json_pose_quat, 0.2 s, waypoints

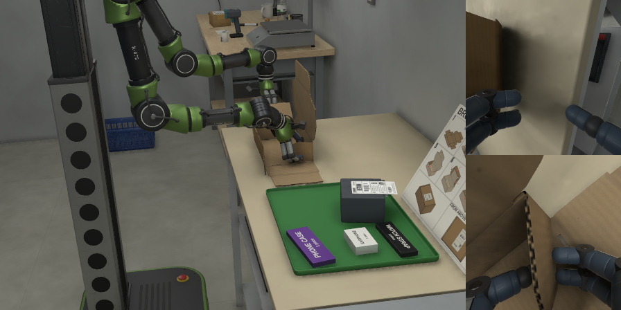R 585 -95 829, 45 -3 -89, -51 -83 -22, 0, tips 0 1 127, 12 16 129, -12 18 127. L 548 278 860, 1 -67 -74, -1 74 -67, 44, tips 0 31 130, 12 -30 131, -12 -29 131. Base. Camera 210 -1882 1589, 8 92 -38, 99 -11 -5
{"right": {"position": [0.585, -0.095, 0.829], "rotation": [0.051, -0.930, 0.285, -0.227], "gripper": 0.000, "thumb": [0.000, 0.001, 0.127], "index": [0.012, 0.016, 0.129], "middle": [-0.012, 0.018, 0.127]}, "left": {"position": [0.548, 0.278, 0.860], "rotation": [0.001, -0.007, 0.933, -0.359], "gripper": 0.044, "thumb": [0.000, 0.031, 0.130], "index": [0.012, -0.030, 0.131], "middle": [-0.012, -0.029, 0.131]}, "base": [0.000, 0.000, 0.000]}

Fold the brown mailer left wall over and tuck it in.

{"right": {"position": [0.582, -0.092, 0.811], "rotation": [0.069, -0.927, 0.289, -0.228], "thumb": [0.000, 0.012, 0.119], "index": [0.012, 0.009, 0.126], "middle": [-0.012, 0.008, 0.125]}, "left": {"position": [0.550, 0.277, 0.859], "rotation": [0.000, -0.007, 0.933, -0.359], "thumb": [0.000, 0.032, 0.130], "middle": [-0.012, -0.029, 0.130]}}
